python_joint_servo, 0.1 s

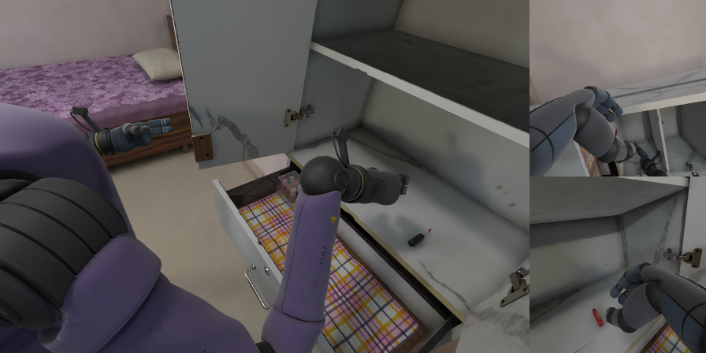R joints -5 41 37 125 6 -84 99, 399 -626 292, 76 -17 -62, -15 -98 9, 16, tips 17 26 104, 26 58 106, 7 58 106. L joints 39 18 -61 110 27 -12 133, 417 -114 309, -18 -91 38, -90 31 32, 45, tips 17 -10 106, 26 -71 106, 7 -71 106. Torso joints 393. Camera -24 -461 639, 72 13 -68, 23 -97 5
right.servo_j([-0.082, 0.721, 0.653, 2.174, 0.105, -1.462, 1.723])
right.gripper.move(0.016)
right.move_thumb(0.017, 0.026, 0.104)
right.move_index(0.026, 0.058, 0.106)
right.move_middle(0.007, 0.058, 0.106)
left.servo_j([0.688, 0.319, -1.071, 1.911, 0.474, -0.203, 2.319])
left.gripper.move(0.045)
left.move_thumb(0.017, -0.010, 0.106)
left.move_index(0.026, -0.071, 0.106)
left.move_middle(0.007, -0.071, 0.106)
torso.move(0.393)

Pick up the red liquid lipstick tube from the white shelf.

right.servo_j([0.063, 0.734, 0.366, 2.027, -0.191, -1.583, 1.899])
right.gripper.move(0.024)
right.move_thumb(0.017, 0.020, 0.105)
right.move_index(0.026, 0.061, 0.107)
right.move_middle(0.007, 0.061, 0.107)
left.servo_j([0.691, 0.274, -1.207, 1.762, 0.491, 0.097, 2.314])
left.gripper.move(0.046)
left.move_thumb(0.016, -0.010, 0.106)
